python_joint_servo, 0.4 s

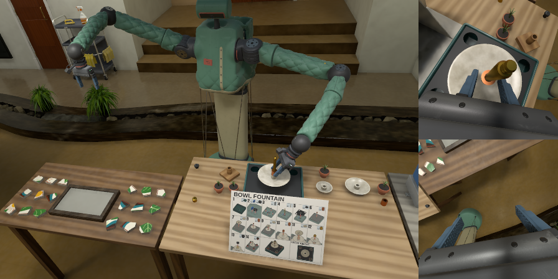R joints -23 119 23 99 116 -83 19, 700 -576 542, 0 0 -100, 0 -100 0, 110. L joints 69 78 -87 97 -65 51 -62, 723 534 180, 24 -52 -82, -91 -41 0, 42. Torso joints 811. Base. Camera 1816 702 1263, -71 -34 -62, -37 92 -9
right.servo_j([-0.402, 2.075, 0.397, 1.734, 2.018, -1.444, 0.335])
right.gripper.move(0.110)
left.servo_j([1.201, 1.370, -1.526, 1.694, -1.131, 0.885, -1.081])
left.gripper.move(0.042)
torso.move(0.811)
base.move(0.000, 0.000, 0.000)

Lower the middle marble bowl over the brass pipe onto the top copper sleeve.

right.servo_j([-0.401, 2.075, 0.397, 1.735, 2.018, -1.445, 0.336])
left.servo_j([1.218, 1.463, -1.475, 1.691, -1.074, 0.988, -1.147])
left.gripper.move(0.048)
